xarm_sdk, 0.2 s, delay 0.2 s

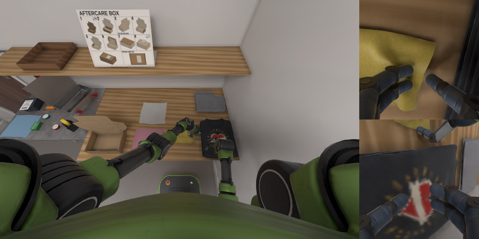R 395 -256 130, 64 0 -77, 77 0 64, 30, tips 0 -24 145, 12 23 147, -12 23 147. L 501 -127 27, -1 -9 -100, -1 -100 9, 17, tips 0 18 145, 12 -16 146, -12 -16 146. Base. Head 0 60. Camera 99 -1 1007, 50 0 -87, 0 -100 0
right.set_servo_cartesian([395.3, -255.6, 130.4, 140.1, -0.1, 90.0])
right.set_gripper_position(203)
right.move_thumb(0.0, -24.2, 145.4)
right.move_index(11.5, 23.0, 146.7)
right.move_middle(-11.5, 23.0, 146.7)
left.set_servo_cartesian([501.3, -126.8, 26.8, 175.0, 0.3, -0.3])
left.set_gripper_position(112)
left.move_thumb(0.0, 17.6, 145.1)
left.move_index(11.5, -16.4, 146.4)
left.move_middle(-11.5, -15.8, 146.3)
base.move(0.0, 0.0, 0.0)
head.move(0.1, 60.1)

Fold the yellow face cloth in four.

right.set_servo_cartesian([395.4, -255.6, 130.1, 140.1, 0.0, 90.0])
right.set_gripper_position(201)
right.move_thumb(0.0, -24.3, 145.4)
right.move_index(11.5, 23.1, 146.6)
right.move_middle(-11.5, 23.3, 146.6)
left.set_servo_cartesian([500.7, -125.8, 15.9, 175.1, -0.1, 0.1])
left.set_gripper_position(115)
left.move_thumb(0.0, 17.9, 145.2)
left.move_index(11.5, -15.9, 147.2)
left.move_middle(-11.5, -15.9, 146.2)
base.move(-0.1, 0.0, 0.0)
head.move(-0.1, 60.1)
